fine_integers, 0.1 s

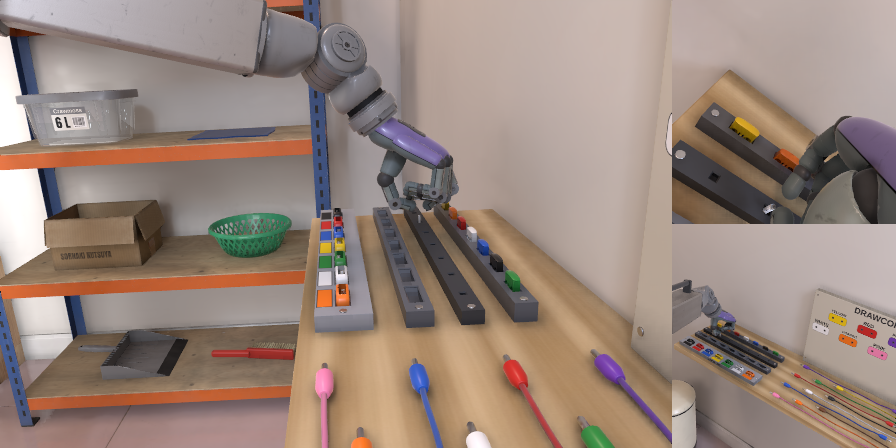R 694 442 25, -3 0 -100, 99 14 -3, 0, tips 18 36 104, 19 59 104, 7 36 86, -8 32 78, -18 32 70. Base. Camera 740 -242 212, -22 94 -28, 98 21 -5
69356,44188,2504,-20388,-23592,389,0,1750,3633,10380,1889,5931,10368,661,3596,8635,-824,3150,7782,-1823,3230,7030,0,0,0

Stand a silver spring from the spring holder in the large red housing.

69332,44130,2585,-20779,-22807,862,0,1744,3678,10371,1889,5831,10368,657,3616,8568,-824,3137,7731,-1772,3255,7011,7,2,0
